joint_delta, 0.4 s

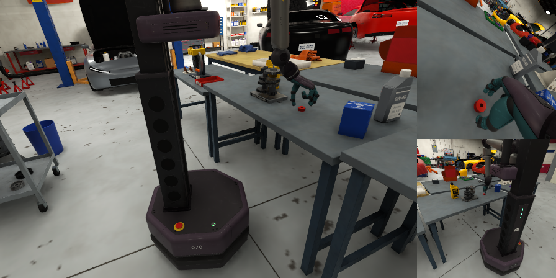R joints -20 80 -8 100 15 -34 13, 520 74 706, 1 0 -100, 99 -12 1, 56, tips 15 13 125, 24 84 125, 7 84 125, -10 40 66, -22 39 60. Torso joints 783. Base. Camera 104 -876 1059, -2 88 -47, 100 -2 -7

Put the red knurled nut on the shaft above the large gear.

R500500500500500500500489t500504500i500492500m500492500r500500500l501500500 B500500500
